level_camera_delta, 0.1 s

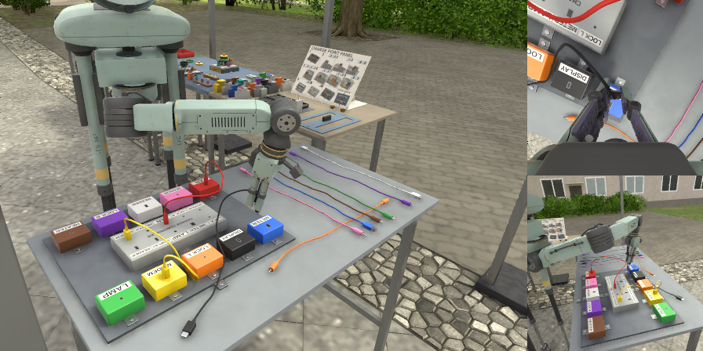R 1 523 865, -23 97 9, 37 0 93, 17. Base. Camera 628, 2 46 89, 100 -3 0

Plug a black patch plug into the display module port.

R485500470500462501491 B500500500
